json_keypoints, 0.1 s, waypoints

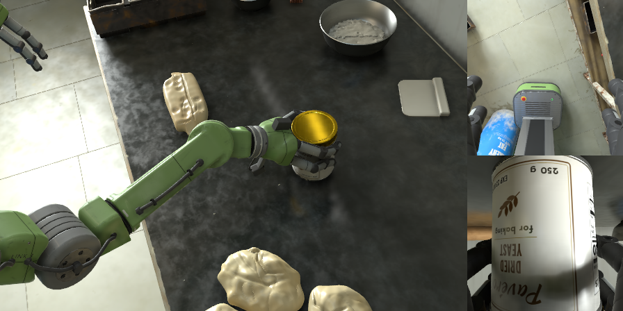R 548 -704 87, 42 -80 -42, 89 46 0, 72, tips 19 -45 146, 18 43 146, -18 34 146, -18 -34 146. L 635 -55 227, 0 0 -100, 0 -100 0, 126, tips 18 74 147, 18 -74 147, -18 -74 147, -18 74 147. Camera -136 -652 872, 63 12 -77, 9 -99 -9
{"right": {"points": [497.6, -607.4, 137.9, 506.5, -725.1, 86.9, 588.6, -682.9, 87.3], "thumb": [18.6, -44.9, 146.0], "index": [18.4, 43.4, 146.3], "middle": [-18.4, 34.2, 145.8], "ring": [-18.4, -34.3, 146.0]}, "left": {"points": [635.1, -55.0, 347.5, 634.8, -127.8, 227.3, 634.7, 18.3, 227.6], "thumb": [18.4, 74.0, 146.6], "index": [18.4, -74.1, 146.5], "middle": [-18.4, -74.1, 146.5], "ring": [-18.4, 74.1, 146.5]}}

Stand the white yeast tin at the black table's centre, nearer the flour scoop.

{"right": {"points": [463.2, -642.8, 155.0, 472.0, -757.8, 103.9, 543.0, -726.2, 104.1], "thumb": [18.4, -21.0, 142.5], "index": [18.4, 7.4, 138.2], "middle": [-18.4, 3.2, 136.8], "ring": [-18.4, -5.9, 137.3]}, "left": {"points": [633.7, -54.4, 347.7, 633.6, -127.4, 227.6, 633.6, 18.7, 227.8]}}
